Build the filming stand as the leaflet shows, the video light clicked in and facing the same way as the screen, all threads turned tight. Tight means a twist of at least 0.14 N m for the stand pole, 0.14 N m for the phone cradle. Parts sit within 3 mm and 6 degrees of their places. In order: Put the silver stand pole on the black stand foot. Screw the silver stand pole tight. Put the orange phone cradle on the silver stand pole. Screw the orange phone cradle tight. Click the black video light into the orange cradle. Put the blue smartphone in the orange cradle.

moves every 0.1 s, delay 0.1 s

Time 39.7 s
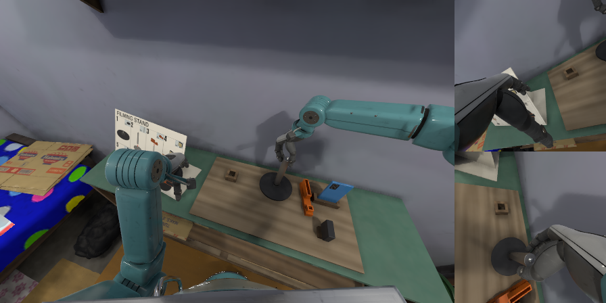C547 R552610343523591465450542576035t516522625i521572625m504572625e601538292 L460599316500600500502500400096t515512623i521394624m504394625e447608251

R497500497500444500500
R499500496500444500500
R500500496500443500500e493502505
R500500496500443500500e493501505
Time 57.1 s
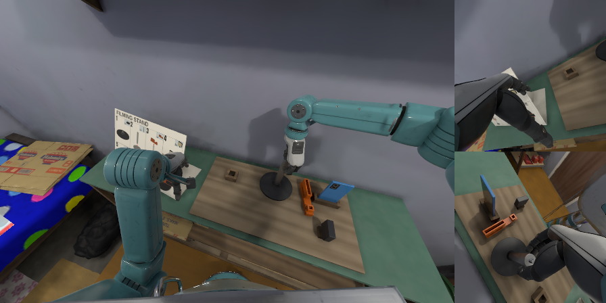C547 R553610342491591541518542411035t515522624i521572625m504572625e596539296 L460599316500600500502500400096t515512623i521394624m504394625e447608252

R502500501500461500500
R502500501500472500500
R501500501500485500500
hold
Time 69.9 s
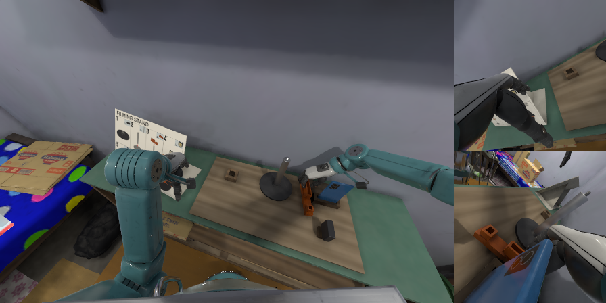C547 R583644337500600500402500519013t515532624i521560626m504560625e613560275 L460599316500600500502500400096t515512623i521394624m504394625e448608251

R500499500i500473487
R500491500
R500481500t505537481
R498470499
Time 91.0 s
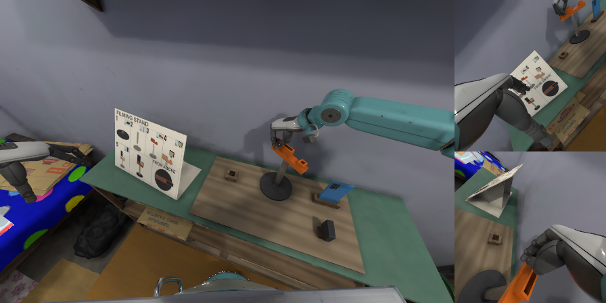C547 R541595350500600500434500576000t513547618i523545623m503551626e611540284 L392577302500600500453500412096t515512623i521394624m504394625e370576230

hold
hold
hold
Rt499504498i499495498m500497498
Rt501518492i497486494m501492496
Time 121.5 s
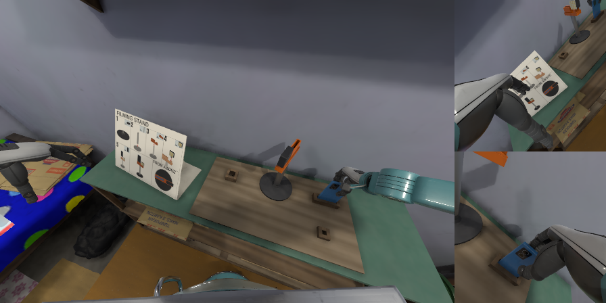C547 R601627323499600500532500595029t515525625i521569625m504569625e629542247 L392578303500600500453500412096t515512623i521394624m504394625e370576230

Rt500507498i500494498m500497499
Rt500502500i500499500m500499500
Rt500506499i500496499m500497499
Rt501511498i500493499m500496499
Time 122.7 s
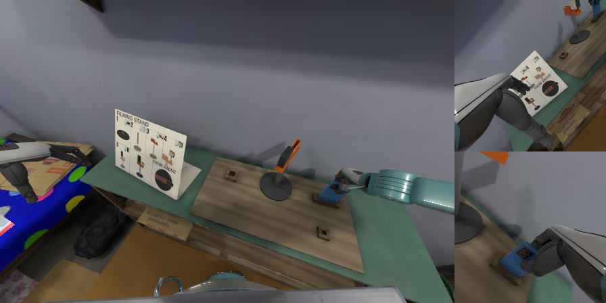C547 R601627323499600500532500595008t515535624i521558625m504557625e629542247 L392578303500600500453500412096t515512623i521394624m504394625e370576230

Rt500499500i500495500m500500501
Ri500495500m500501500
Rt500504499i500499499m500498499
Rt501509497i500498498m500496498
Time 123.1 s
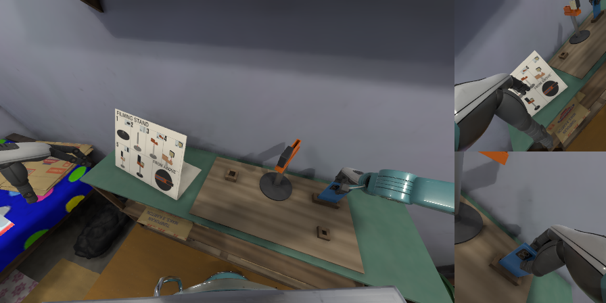C547 R601627323499600500532500595007t515533624i521554626m504557625e629542247 L392578303500600500453500412096t515512623i521394624m504394625e370576230

Rt501514496i500496497m500495498
Rt501511497
R500499500i500494498
R500492500
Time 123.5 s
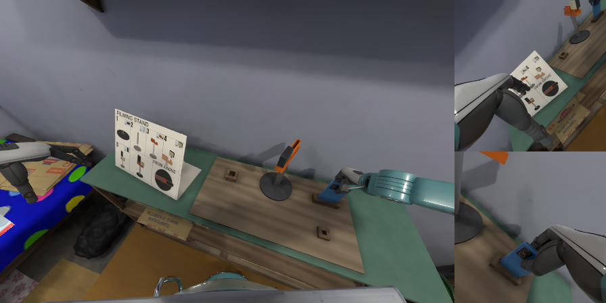C547 R601627323499600500532500595004t516536624i521556625m504555625e629542247 L392578303500600500453500412096t515512623i521394624m504394625e370576230

R500482500
R498471501500499500500
R494462503500496500500
R485452510500488500500
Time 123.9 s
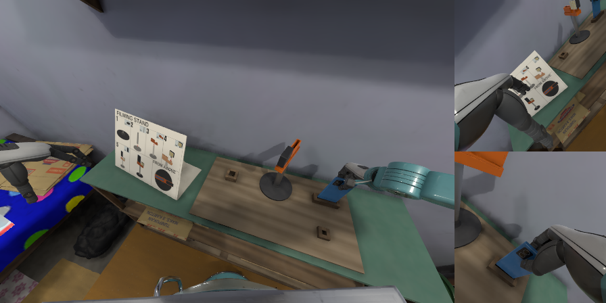C547 R600616324499600500530500595004t516536624i522556625m504556625e630540243 L392578303500600500453500412096t515512623i521394624m504394625e370576230

R475446516500480500500
R467445520500474500500
R463448522501471500500
R461449524501470500500e494486528 Le500500501
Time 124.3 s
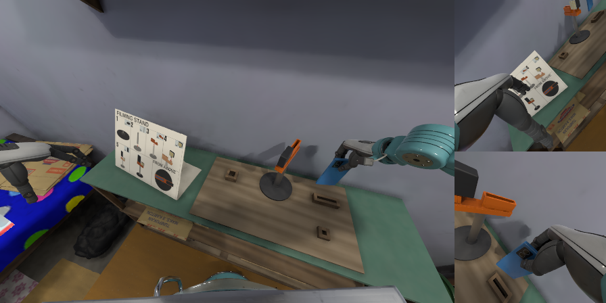C547 R587594331499600501495499600004t516536624i522556625m504556625e629538247 L392578303500600500453500412096t515512623i521394624m504394625e370576230

R460450524501469500500
R460450524501469500500
R461453523500469500500
R465457521500472500500
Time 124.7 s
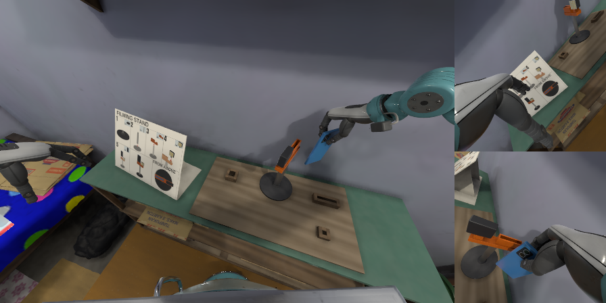C547 R570573342499600501452499588004t516536624i522556625m504556625e624530262 L392577303500600500453500412096t515512623i521394624m504394625e370576230

R468465519501475501500
R474477515501480501500
R480487511500485500500
R488497507500490500500
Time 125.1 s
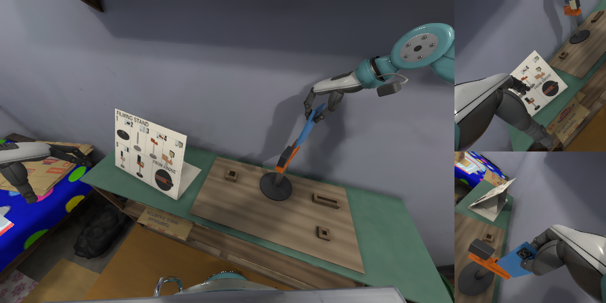C547 R559562348498600501428498569004t516536624i522556625m504556625e617525274 L392577303500600500453500412096t515512623i521394624m504394625e370576230

R494504504500495500500
R498506502500498500500
R499503501
R500501500
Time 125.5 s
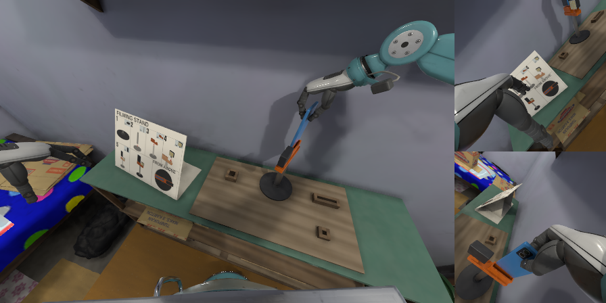C547 R557564350498600501424498565004t516536624i522556625m504556625e616526276 L392577303500600500453500412096t515512623i521394624m504394625e370576230

hold
hold
R500500500
hold
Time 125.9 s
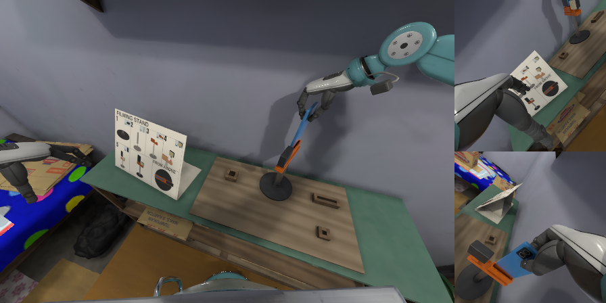C547 R557564350498600501424498565004t516536624i522556625m504556625e616526276 L392577303500600500453500412096t515512623i521394624m504394625e370576230

hold
hold
R500500499500499500500
R500500499500498499500
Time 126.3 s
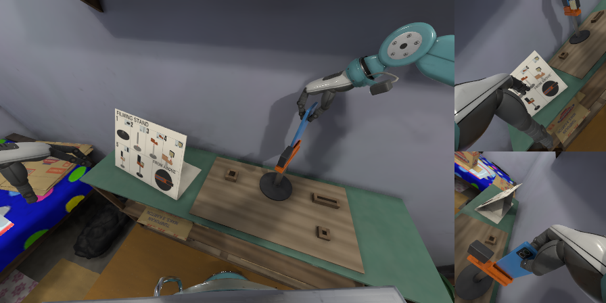C547 R557564349498600501424498565004t516536624i522556625m504556625e616526276 L392577303500600500453500412096t515512623i521394624m504394625e370576230

R500500499500498498500
R499500499500498498500
R499501499
R500502499
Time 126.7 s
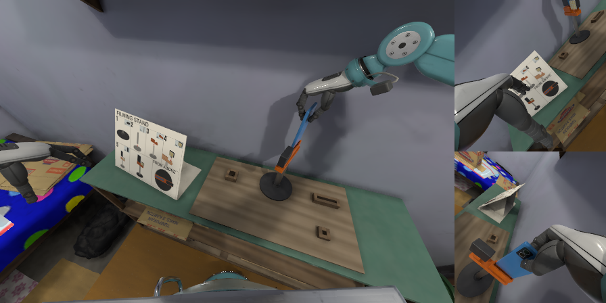C547 R557564349501600501422500563004t516536624i522556625m504556625e616526276 L392577303500600500453500412096t515512623i521394624m504394625e370576230

R500503500
R500503500e500497499
R500504500
R500504500
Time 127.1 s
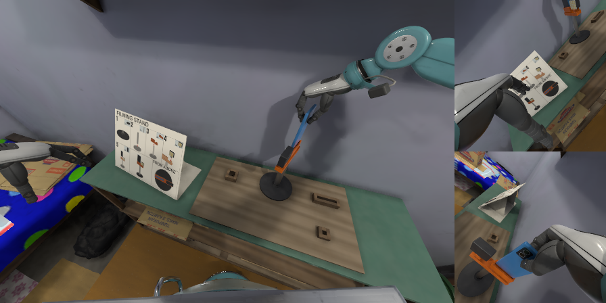C547 R557566349501600501422500563004t516536624i522556625m504556625e616525276 L392577303500600500453500412096t515512623i521394624m504394625e370576230

R500505500
R500505500
R500505500
R500505500
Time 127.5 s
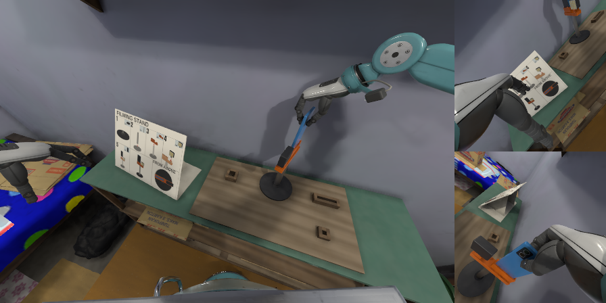C547 R557569349501600501422500563004t516536624i522556625m504556625e616526276 L392578303500600500453500412096t515512623i521394624m504394625e370576230

R500505500
R500506500
R500506500
R500505500
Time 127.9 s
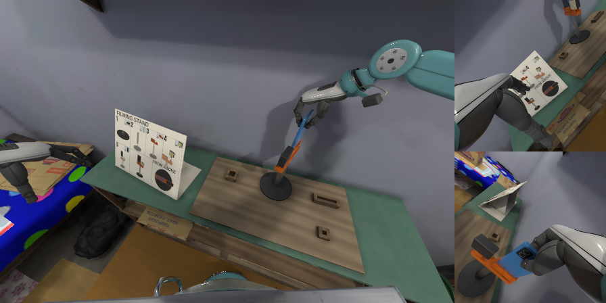C547 R557571349501600501422500563004t516536624i522556625m504556625e616527276 L392578303500600500453500412096t515512623i521394624m504394625e370576230

R500505500
R500505499
R500504499
R500503500t500509497i499493498m501495498
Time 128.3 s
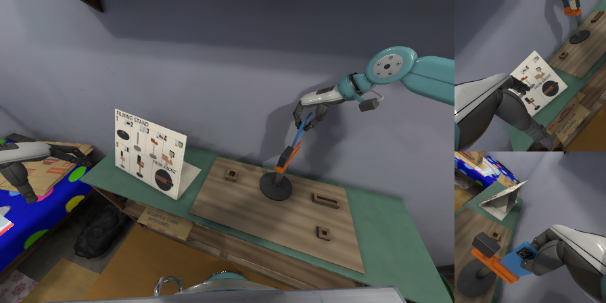C547 R557573349501600501422500563004t516536624i522556625m504556625e616528276 L392578303500600500453500412096t515512623i521394624m504394625e370576230

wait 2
R500501500t500508498i499495498m500496498
Rt499506498i499496498m500497498
Rt499505499i500497499m500498499
Rt499504499i500498499
Rm500499500
Rt500503499i500498499
R500501500i500499500
Rt500501500m500499500
Rt500499500i500501500m500500499
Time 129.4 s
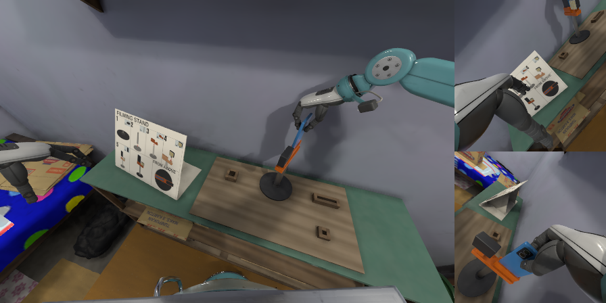C547 R557574349501600501422500563006t515535624i521556625m504556626e616528276 L392578303500600500453500412096t515512623i521394624m504394625e370577230

Rm500501500
Rt500498500i500502500m500502500
Rt500497500i500503500m500503500
Rt500494500i500507500m500508500
Rt500490500i500512500m500512500
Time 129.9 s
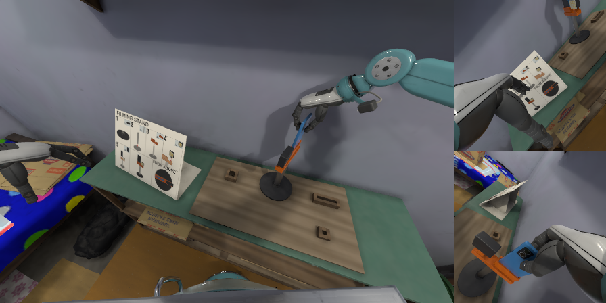C547 R557574349501600501422500563011t515532624i521558625m504558625e616528276 L392578303500600500453500412096t515512623i521394624m504394625e370576230

Rt500492500m500511500
Ri500507500
hold
hold
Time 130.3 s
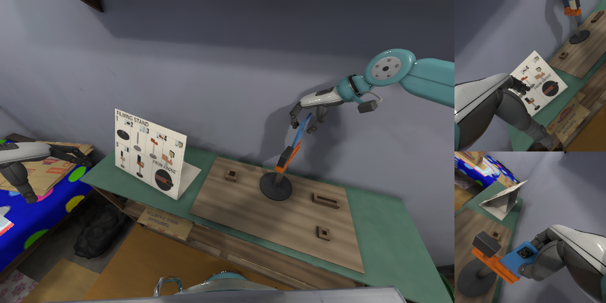C547 R557574349501600501422500563031t515524624i521570625m504570625e616528276 L392577303500600500453500412096t515512623i521394624m504394625e370577230

R500499500
R500492500
R500484500
R500474500
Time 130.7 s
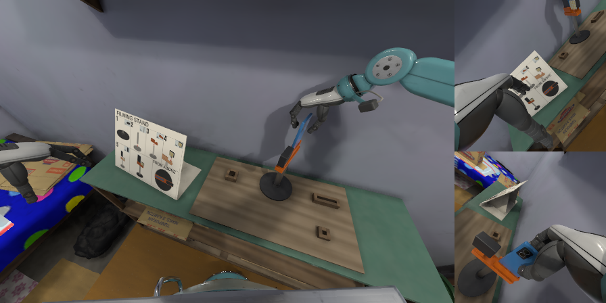C547 R557572349501600501422500563032t515523624i521570625m504570625e616527276 L392577303500600500453500412096t515512623i521394624m504394625e370576230

R501467499
R509464494500501500500
R520468487500503500500e509489483
R532491478500505500500
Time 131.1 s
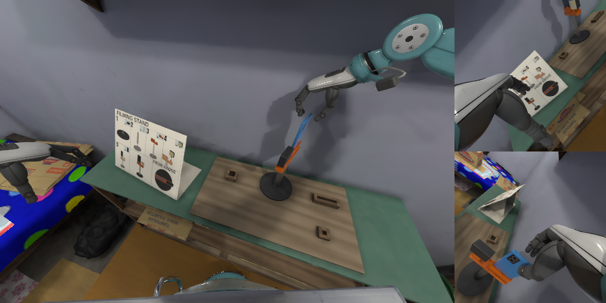C547 R560558347500600501423500564032t515523624i521570625m504570625e618523273 L392578303500600500453500412096t515512623i521394624m504394625e370577230

R538512471500505500500
R536510469499502500500
R528494471499498500500
R518484477500496500500
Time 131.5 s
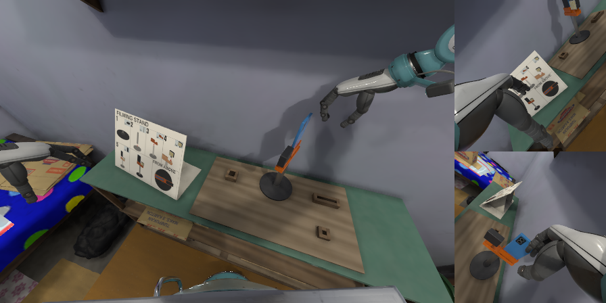C547 R574559335500600501426500567032t515523624i521570625m504570625e625528258 L392577303500600500453500412096t515512623i521394624m504394625e370576230

R511484484500496499500
R506487490499497499500
R503491494499498500500
R502494497
